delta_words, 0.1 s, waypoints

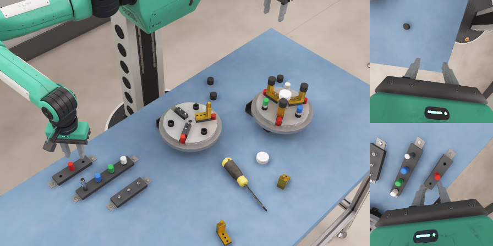R -328 1033 801, 0 100 0, -100 0 8, 32. L 310 917 1331, 0 100 0, -66 0 75, 56. Base. Camera 1116, 0 75 66, 100 0 0

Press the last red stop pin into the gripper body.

R left 21 down 18 near 5 tipaway 0 L right 0 cw 1 B499500499
